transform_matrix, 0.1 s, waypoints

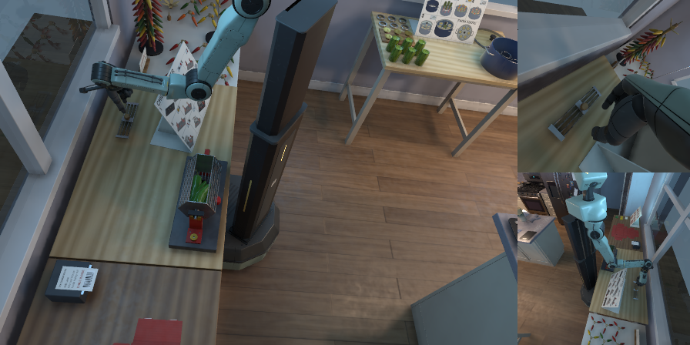R 496 220 149, -27 -5 -96, 66 -74 -14, 28, tips 20 23 148, 20 89 150, 8 52 89, -13 49 79. Base. Camera -460 956 1352, 21 -54 -81, -83 -54 15
matrix: 0.706 0.657 -0.266 0.496 0.670 -0.741 -0.051 0.220 -0.231 -0.142 -0.963 0.149; gripper: 0.028; thumb: 0.020 0.023 0.148; index: 0.020 0.089 0.150; middle: 0.008 0.052 0.089; ring: -0.013 0.049 0.079
base: 0.000 0.000 0.000

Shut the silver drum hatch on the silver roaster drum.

matrix: 0.930 0.313 -0.192 0.512 0.329 -0.943 0.055 0.205 -0.164 -0.114 -0.980 0.117; middle: 0.007 0.052 0.089
